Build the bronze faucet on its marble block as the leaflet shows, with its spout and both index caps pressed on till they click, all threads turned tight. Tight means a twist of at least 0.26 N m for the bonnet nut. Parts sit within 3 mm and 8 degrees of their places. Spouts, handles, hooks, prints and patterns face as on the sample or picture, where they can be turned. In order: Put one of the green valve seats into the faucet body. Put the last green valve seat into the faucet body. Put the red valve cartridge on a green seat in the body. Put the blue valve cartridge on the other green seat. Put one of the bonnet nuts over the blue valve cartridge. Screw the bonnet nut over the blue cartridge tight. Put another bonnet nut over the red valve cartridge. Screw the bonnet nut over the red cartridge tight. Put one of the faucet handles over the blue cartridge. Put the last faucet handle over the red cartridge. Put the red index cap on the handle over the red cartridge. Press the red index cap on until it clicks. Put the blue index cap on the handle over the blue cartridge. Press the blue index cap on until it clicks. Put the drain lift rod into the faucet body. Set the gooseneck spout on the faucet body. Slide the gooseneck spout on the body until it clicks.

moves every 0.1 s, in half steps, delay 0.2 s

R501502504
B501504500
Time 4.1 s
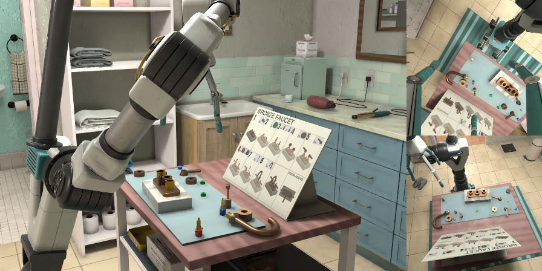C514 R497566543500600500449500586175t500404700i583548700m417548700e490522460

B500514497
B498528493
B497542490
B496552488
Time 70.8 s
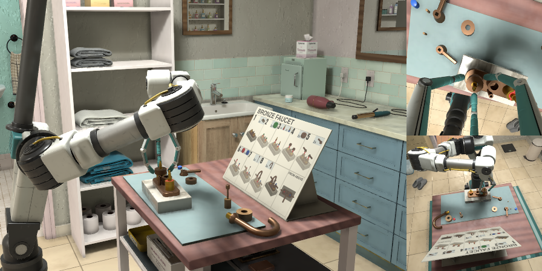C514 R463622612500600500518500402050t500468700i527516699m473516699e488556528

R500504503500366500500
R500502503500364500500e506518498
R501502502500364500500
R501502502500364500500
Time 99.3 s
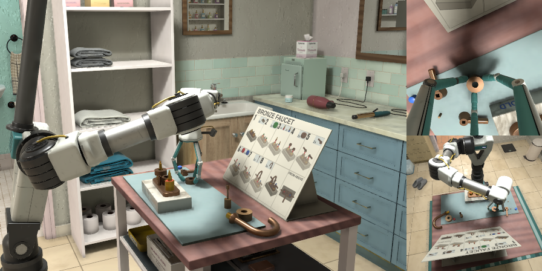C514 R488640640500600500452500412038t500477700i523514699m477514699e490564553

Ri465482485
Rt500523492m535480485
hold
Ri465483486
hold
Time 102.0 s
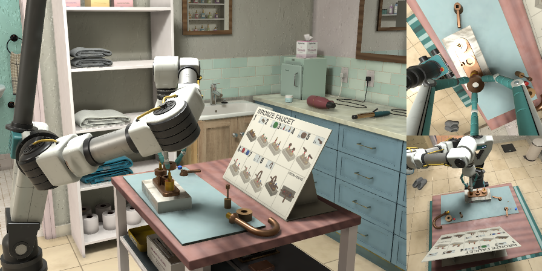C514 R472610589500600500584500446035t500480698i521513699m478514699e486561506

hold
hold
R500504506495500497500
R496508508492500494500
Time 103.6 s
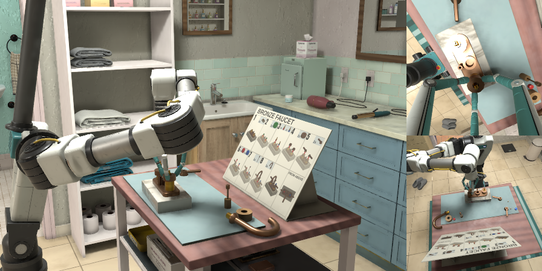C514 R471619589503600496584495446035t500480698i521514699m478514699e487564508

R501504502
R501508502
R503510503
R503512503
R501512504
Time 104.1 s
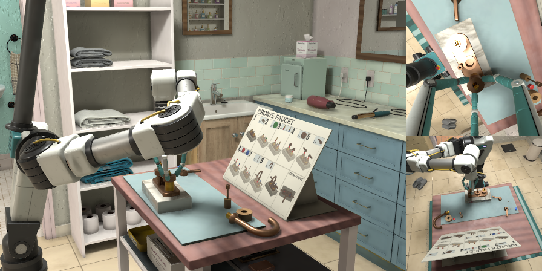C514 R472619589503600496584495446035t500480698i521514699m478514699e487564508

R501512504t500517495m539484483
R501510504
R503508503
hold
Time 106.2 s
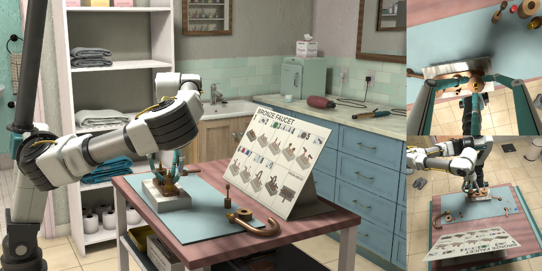C514 R473621589500600500463500407035t500480699i522513699m479515698e485560504

R503504497499642498500
R502504499499642498500
R500504497499642498500
R500504497500642500500t500515495i460490484e473468478
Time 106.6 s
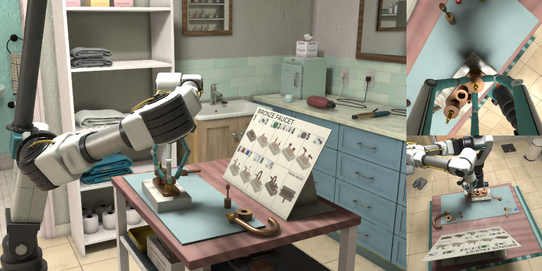C514 R473621589500600500409500459035t500480699i522514699m478514698e482555502

R499504498500642500500
R499504498500642500500
R497504500498640501500i461485483e470464481
R497504500498634501500
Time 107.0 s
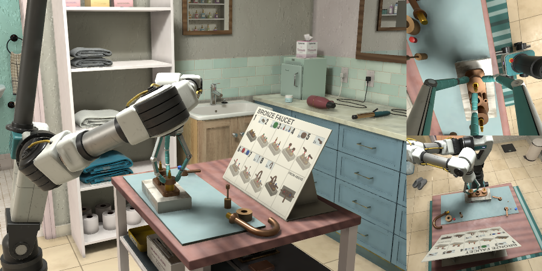C514 R473621588500600500408500539035t500480699i520516699m478514698e479551501

R498504501498596501500
hold
Rt500516495i462484484m539485484
hold
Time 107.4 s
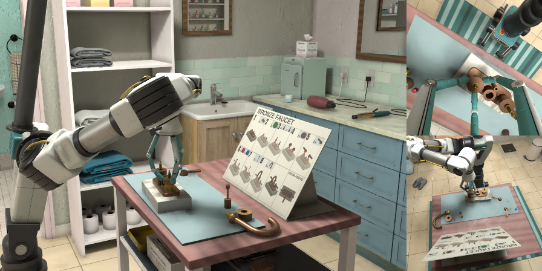C514 R473621587500600500460500592035t500480699i519516698m478514698e476546501

hold
R501504502499500498500i462483484m539486485
hold
Ri463483484m539486484
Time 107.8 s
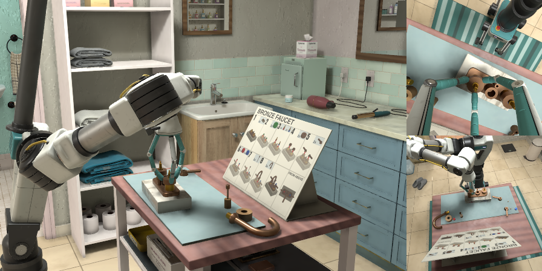C514 R473621587500600500467500595035t500480699i519516698m478514698e476545501

hold
R503504503498498501500t500508498i481491494m520493494
R501504504t500499500i499500500m500500501
R500504506498492501500i500501500m499500500
R501504507498482501500t500498500i500501500m499501500
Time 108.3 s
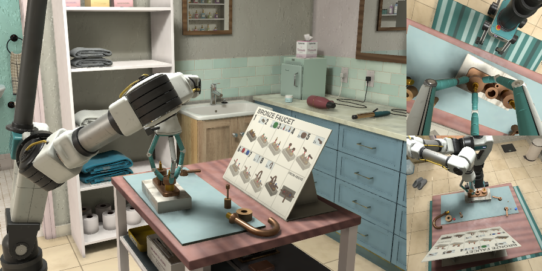C514 R473621587501600500468500595035t500480699i520516698m478514698e476545501

R501504507498454501500t500498500i501501500m499501500
R502502509500416500500t500498500i502502500m499502500
R502502506500384500500t500493500i505501500m496503500e506520485
R502500506500366500500t500492500i504499500
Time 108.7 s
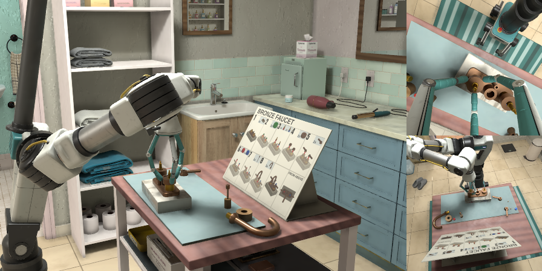C514 R472622588500600499459500591041t500476699i522517699m475515699e477546502

R504502505500360500500m498500500
R502504506500358500500t500498500e508528485
R504504505498358501500m501498501
R501502504500358500500e502518487
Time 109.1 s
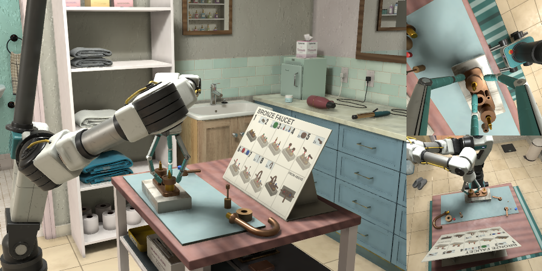C514 R472621588500600500414500551051t500469699i526517699m472518699e480550502

R501500504500358500500i501499500
R500502506500358500500
R500502506498358501500
R501504504498358501500e504518489
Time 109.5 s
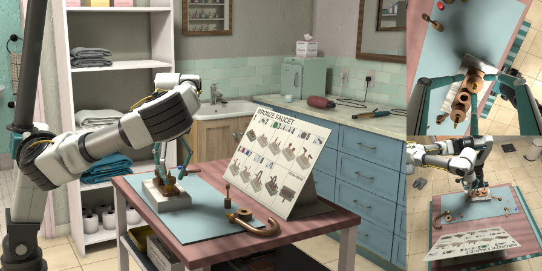C514 R473622588500600500408500461051t500468699i527516699m473516700e482555502

R500502503498358501500
R500502503500358500500
R498502504501358502500
R500502503501358502500e503520485
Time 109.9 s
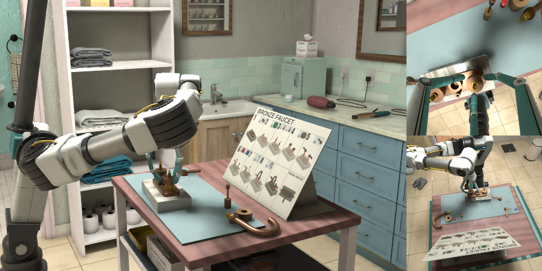C514 R473622589500600499457499410051t500468699i527515699m473516700e484559503

R500502503500358500500
R498502501500358500500
R500504503500358500500e502518490
R503504503498358501500
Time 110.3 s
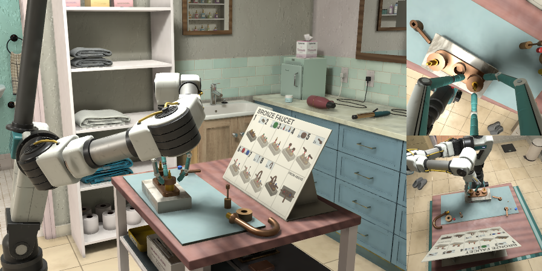C514 R472621589500600500547500412051t500468699i527515699m473516700e486564504

R501502502498358501500
R501502502500358500500e501516489
R501502502500358500500
R503502500500358500500
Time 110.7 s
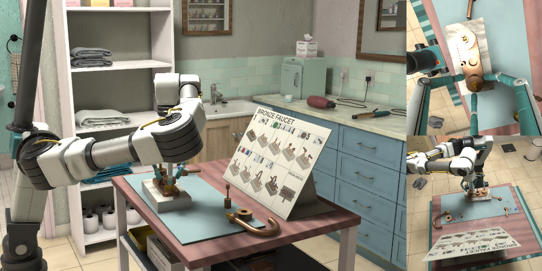C514 R472621588500600500597500474051t500468699i527515699m473516700e488568505

R501502502498358501500e502516493
R503502503498358501500
R503502503498384501500
R503502503500428500500
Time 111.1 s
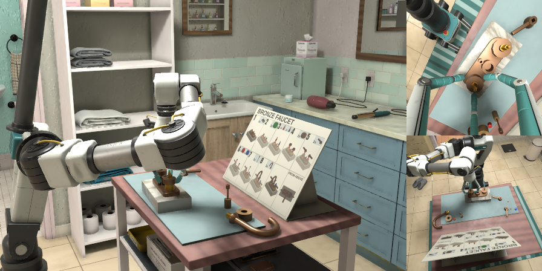C514 R472621588500600500584500554051t500468699i527515699m473516700e489572505

R501504502500468500500
hold
hold
hold
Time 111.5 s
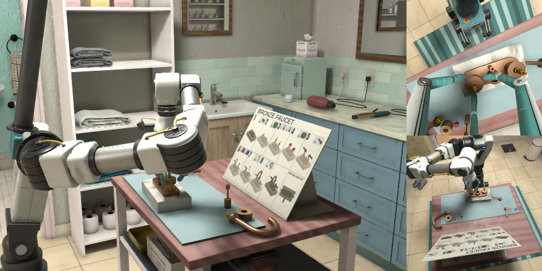C514 R472621588500600500547500588051t500468699i527515699m473516700e490575506

Rt500502501i498499501m503499500
R503502503500504500500t500504501i496498501m505497500
R503502503500512500500t500504500i496498500
R501502504500528500500t500506500i495497500m505497500
R501502504500564500500t500506500i495497500m501500500e490480482
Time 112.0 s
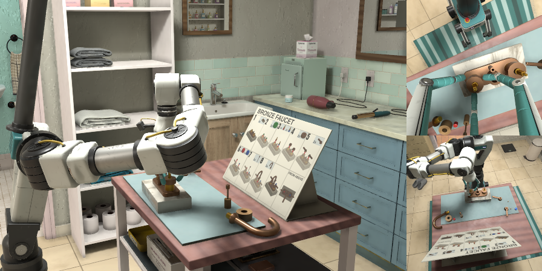C514 R472622588500600500547500588045t500471700i525514700m476514700e490575506

R501502504500600500500t500505500i499500500
R500502503500626500500t500501499i497500499m502498499e485466479
R501504504500636500500t500511496i484493495m515489495
R501502504500640500500t500519493i472486490m526483490
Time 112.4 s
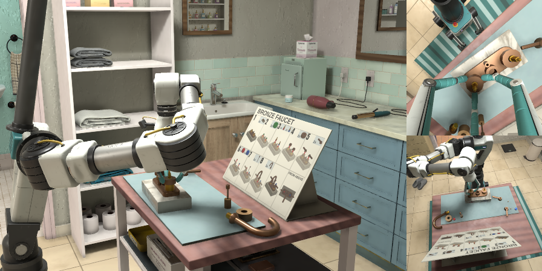C514 R472621588500600500571500570040t500475700i523512700m477515700e489573506

R501502504500642500500t500524492i467483487m532481487e486470483
R502502506500642500500i466483486
R501502504500642500500t500524492i464484485m533480486
R503502503500642500500t500525491i462483484m535479484e483468477
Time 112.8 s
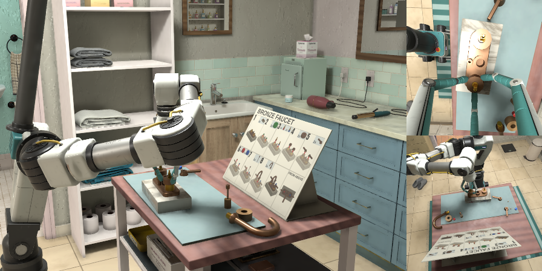C514 R472622588500600500599500488035t500478698i523510699m479513699e488570505

R503502503500642500500i462484484
R503502503500642500500
R503502503500642500500e482470481
R504502502500642500500
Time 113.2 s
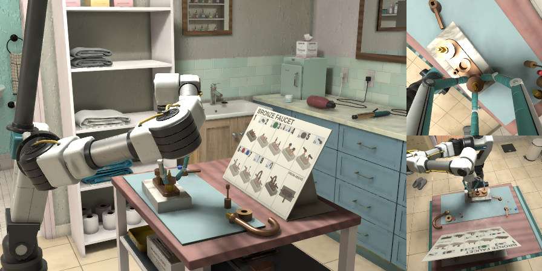C514 R472622589500600500566500425035t500478698i523510699m479514699e487565504

R504500502500642500500i461485484
R503502500500642500500e479468478
R503502500500642500500
R501502502500642500500
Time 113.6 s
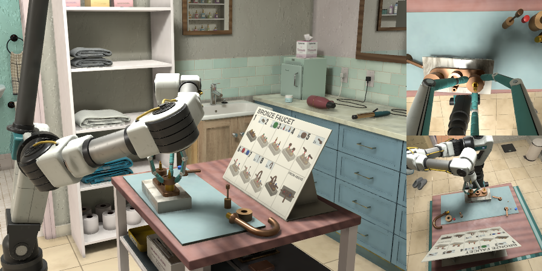C514 R473622589500600500479500402035t500479698i523510699m479514699e485562503

R500502500500642500500e477466483
R500502500498642501500t500524492i461486484m535479485
R498500501498642501500
R498502501500642500500e475464482
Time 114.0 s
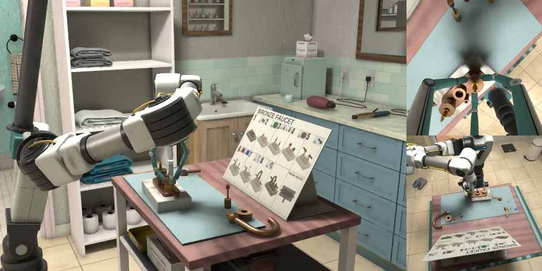C514 R473622589500600500414500449035t500478698i522510699m479513699e483557502

R500502503500642500500
R497502503500642500500m536481485
R498502504500642500500e472462482
R498500504500642500500
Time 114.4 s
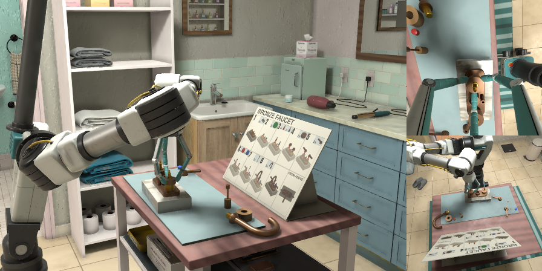C514 R473622588500600500404500529035t500478698i521511699m478513699e480552502

R498500504500636500500
R498502504500596500500
R500502506500552500500
hold
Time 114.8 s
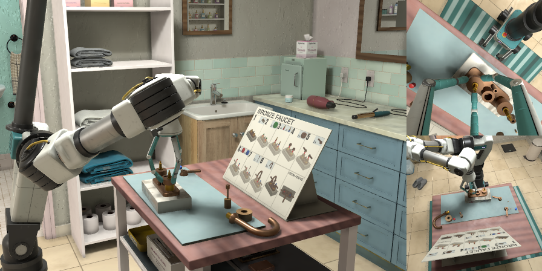C514 R473622588500600500447500585035t500479698i522511699m478513699e477547502

Ri461486483m537481484
hold
hold
Rt500512497i479493494m520491494
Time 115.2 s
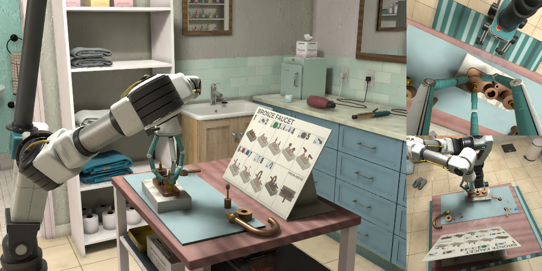C514 R472622588500600500468500595035t500479698i521511699m478513699e477545502

R502500506500496500500t500501500i500500501m500500501
R502500506500486500500t500499500i501500500m499500500
R501502504500472500500t500499500i501501500m499501500
R501502504498438501500t500499499i501501499m499501499
R503502503498404501500t500499499i502501499m498502499e502516480
R504502505498380501500t500495500i504503500m497502500
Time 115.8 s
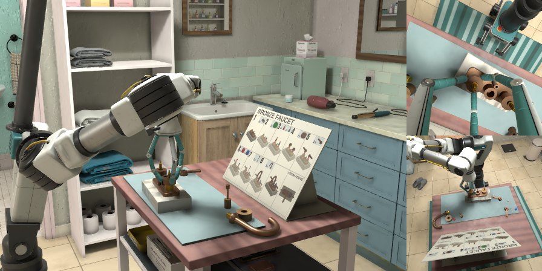C514 R472622588500600500462500592040t500475699i524512700m476513700e477546502

R504502505500372500500t500493501
R502502506500368500500t500495501e507526481
R502502506500368500500t500498501
R501502504500368500500e504522483
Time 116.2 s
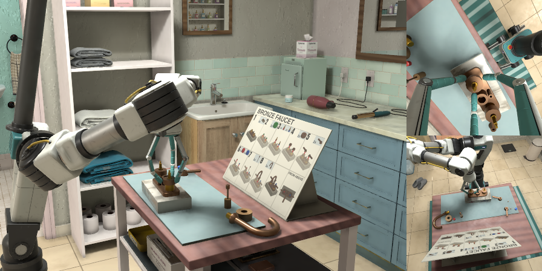C514 R473622588500600499421500561046t500472698i526514699m473515699e479550502

R501502504500368500500
R501502504498368501500e504518486
R501504504498368501500
R501502504498368501500
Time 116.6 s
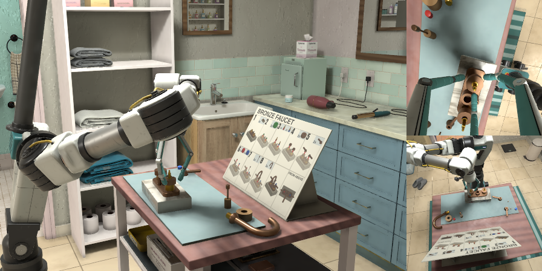C514 R473622588500600500402500480050t500469699i527515700m473516700e482555502

R501502504500366500500e503518485
R500502503501366502500
R498502504500366500500
R498504504500368500500e502518490
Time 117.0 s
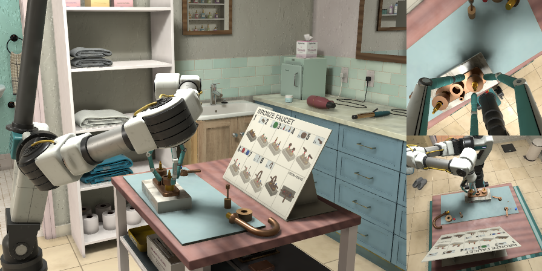C514 R473622589500600499444500417050t500469699i527515700m473516700e484559503

R501504504500368500500
R500502503498368501500
R498502501498368501500e500514487
R501502502498368501500
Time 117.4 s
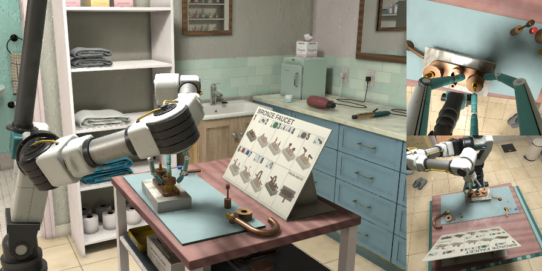C514 R472622589500600500518500402050t500469699i527515700m473516700e486563504

R500502503500366500500
R501502502501366502500
R501502502500366500500e502520490
R501502502498368501500
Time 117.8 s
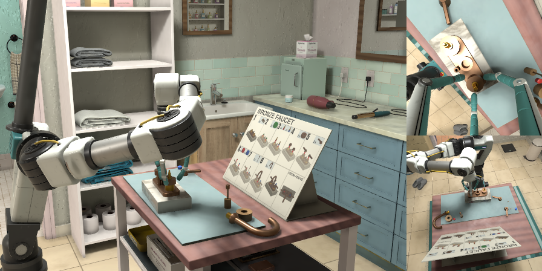C514 R472622589500600499582500442050t500469699i527515700m473516700e487566505

R501502502500368500500e499512490
R501502502498368501500
R501502502500368500500e499512490
R501502502498368501500
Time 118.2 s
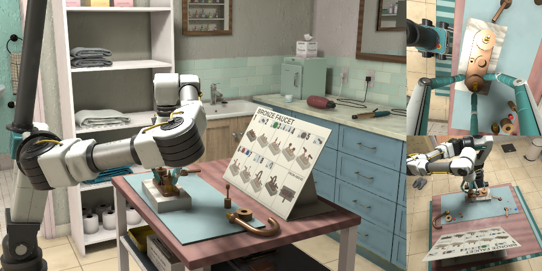C514 R472622588500600500599500516050t500469699i527515700m473516700e489571505

R503502503498374501500e501512492
R503502503498410501500
R503504503500452500500
R503502503500482500500
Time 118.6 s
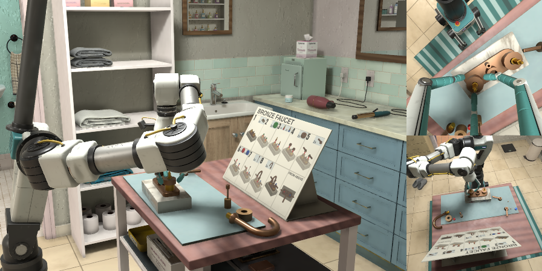C514 R472622588500600500560500580050t500469699i527515700m473516700e490574506

hold
hold
hold
R500502503500502500500t500504500i495498500m505497500
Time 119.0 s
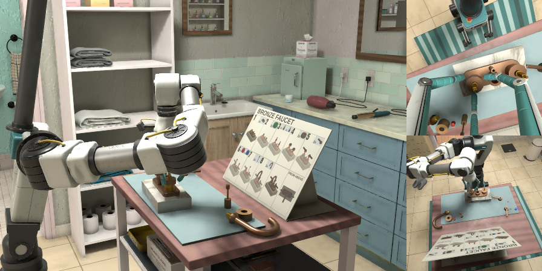C514 R472622588500600500542500591050t500469699i527515700m473516700e490575506

R501502504500504500500
R501502504500512500500t500504500m505497500
R503502503500526500500t500504500i496497500m501499500
R500504503500560500500t500504500i499500500
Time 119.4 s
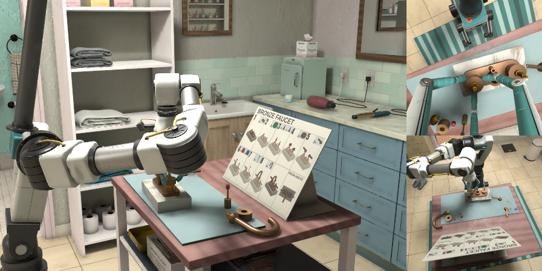C514 R472622588500600500543500590042t500472699i523514700m476514700e490575506

R500504503500596500500t500504500e488474479
R501504504500620500500t500501500i497499499m503498499
R501502504500630500500t500510497i484491495m516490495
R501502504500632500500t500520493i471484489m528483489
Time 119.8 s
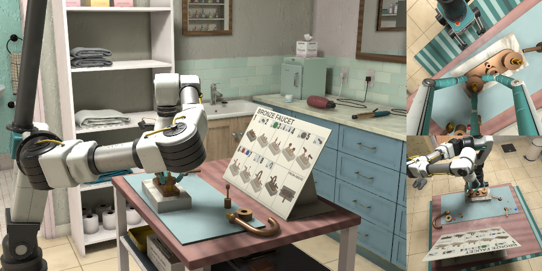C514 R472622588500600500573500568040t500476699i524513700m476514700e489574506

R501502504500632500500t500527490i463480484m536479484e487474482
R501502504500632500500
R501502504500632500500t500524491m534478485e484468482
R502504506500634500500i464481485
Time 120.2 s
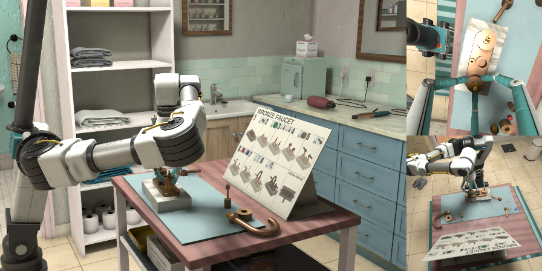C514 R472622588500600500600500499035t500478698i522511699m479514699e488570505

R504504505500634500500m533478485
R503504503500634500500e486472480
R503504503500632500500
R503504503500632500500
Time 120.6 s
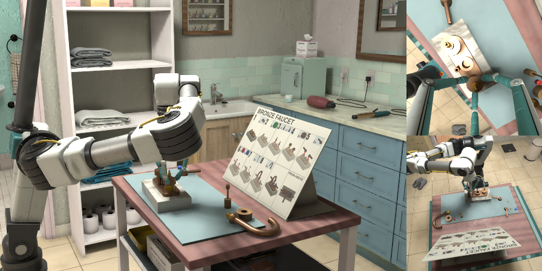C514 R472622589500600500570500429035t500478698i522511699m479514699e487567504

R503504503500632500500e482470481
R503504503500634500500i463482485m533478485
R503502503500634500500
R503502503500632500500e481470477
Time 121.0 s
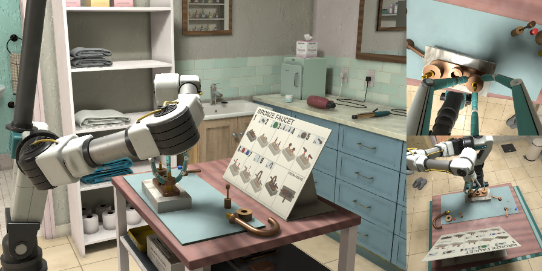C514 R472622589500600500501500400035t500478698i522511699m479513699e486563504

R503504503500632500500
R501504502500632500500
R501504502500634500500e478468477
R501504502500634500500
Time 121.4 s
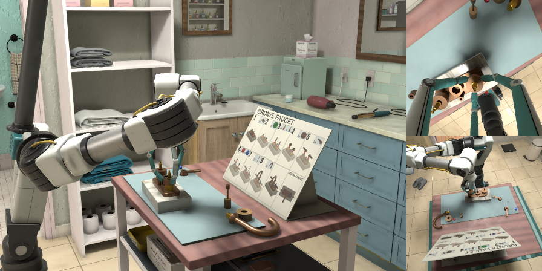C514 R473622589500600499431500428035t500478698i521511699m479513699e484559503

R501504502500634500500
R501504502500632500500t500522494i469485488m530482488e478472477
R501504502500632500500t500524492i467483486m533481486
R501504502500632500500t500525492i465482485m534480485e473466478
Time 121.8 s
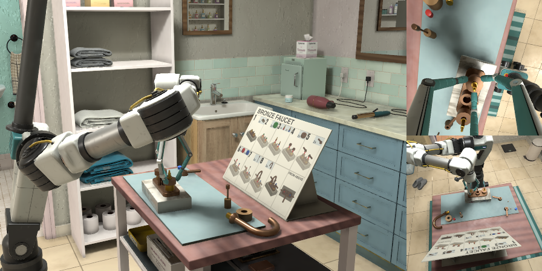C514 R473622588500600499400500497035t500477698i521511699m478512699e482554502

R501504502500634500500
R501504502502634499500
R500504503499626498500t500522494i469484488m531482488
R500504503499590498500t500519495i473486490m527484490
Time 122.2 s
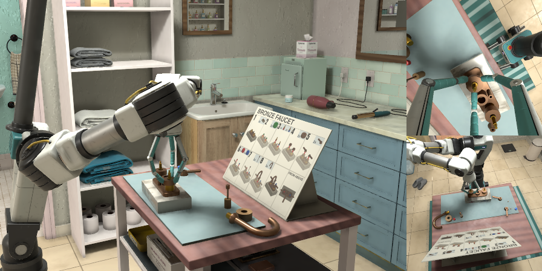C514 R473622588499600500427500568035t500477698i521511699m478513699e479549502

Rt500521494i470484488m530482488
R503504503500518500500t500524492i467483486m533480486
Rt500525491i465482485m535480484
hold
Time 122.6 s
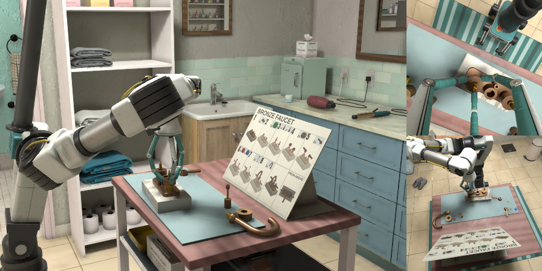C514 R472622588500600499467501594035t500477698i521511699m478513699e477546502

Rt500525492m535480485
R503504503500498500500t500513497i482490494m518489494
Rt500499500i500500501m500499500
R501504504500490500500i501500500m499500500e487492482
R503504503500482500500t500498500i501501500m499501500
R503502503500456500500t500498500i501500499m499501500
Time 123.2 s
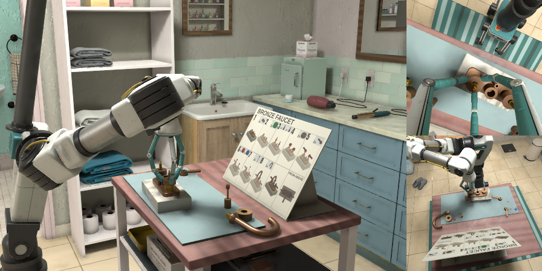C514 R472622588500600500468500595036t500477698i521512699m478513699e477546502

R503502503500420500500t500498500i502501500m499501500
R503502503500390500500t500497500i503501500m497502500
R502502506500374500500t500498500m498502500e506522485
R502502506500368500500t500498500i502501500
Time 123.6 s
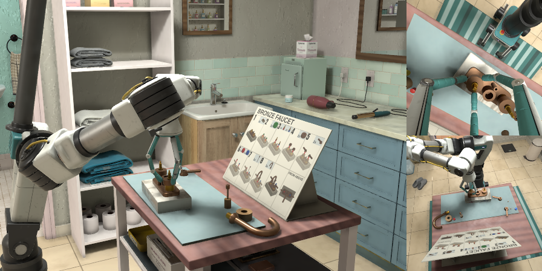C514 R472622588500600500448500585042t500474698i524513699m476514700e478547502

R502502506500366500500t500498501i501501500m499500500
R501502504500366500500t500498501i501501500e505522488
R501502504500366500500t500498501
R501502504500366500500
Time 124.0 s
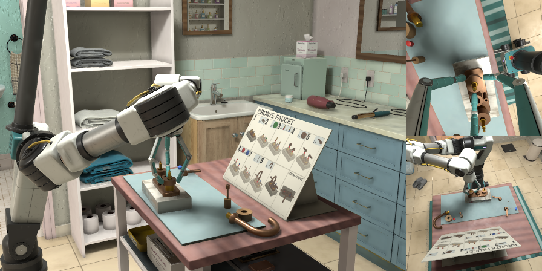C514 R473622588500600500404500527047t500471698i526515699m474516700e480552502

R501504504500366500500t500499500e504520489
R501504504500366500500
R501502504500366500500
R498502504500366500500e502518487
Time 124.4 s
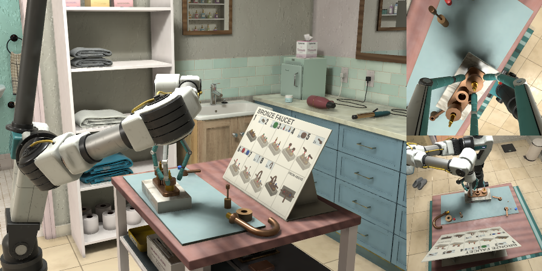C514 R473622588500600500413500451049t500469699i527515699m473515700e483557503

R501502504500366500500
R500502503500366500500
R500502503500366500500e501516489
R500502503498366501500
